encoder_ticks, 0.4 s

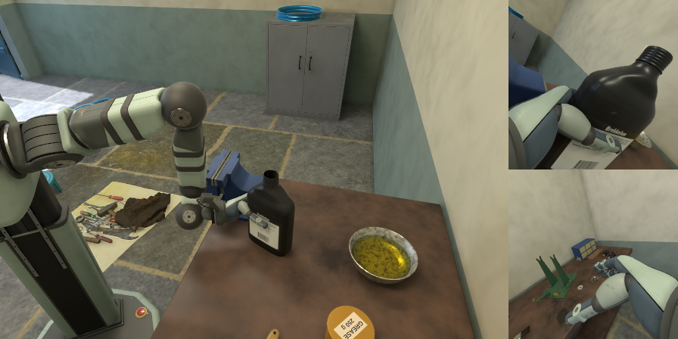R joints 142 47 77 128 48 14 43, 476 -34 384, 29 85 -45, 94 -33 -1, 81, tips 13 -10 103, 18 89 104, 3 90 105, -11 90 102. L joints 136 61 -48 122 -46 101 48, 254 641 99, 74 67 -7, 67 -74 -1, 53, tips 15 9 104, 19 -57 107, 3 -58 104, -12 -57 103. Torso joints 748. Camera 755 417 644, -75 27 -60, 35 93 -2
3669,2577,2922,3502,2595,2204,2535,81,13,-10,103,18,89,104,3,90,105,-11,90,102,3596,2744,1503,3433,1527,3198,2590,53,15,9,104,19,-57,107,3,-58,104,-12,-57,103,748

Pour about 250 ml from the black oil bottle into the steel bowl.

3669,2578,2922,3502,2595,2204,2535,81,13,-10,103,18,89,104,3,90,105,-11,90,102,3597,2747,1506,3431,1527,3197,2587,41,12,6,104,18,-46,103,4,-47,100,-11,-49,101,748
